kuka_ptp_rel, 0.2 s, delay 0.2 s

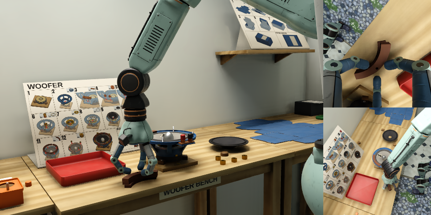R joints -35 45 98 -9 31 33, 402 306 22, 1 0 -100, 98 18 1, 36, tips 0 -27 132, 21 12 131, -23 13 133. Torso joints 280. Base. Camera -349 746 321, 81 -57 -14, -58 -82 -3

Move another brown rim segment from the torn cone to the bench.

PTP_REL {A1 -0.25, A2 -3.53, A3 1.01, A4 0.57, A5 2.47, A6 -0.93}
GRIP(37.6)
SET_index({index_x -0.1, index_y 0.5, index_z -0.3})
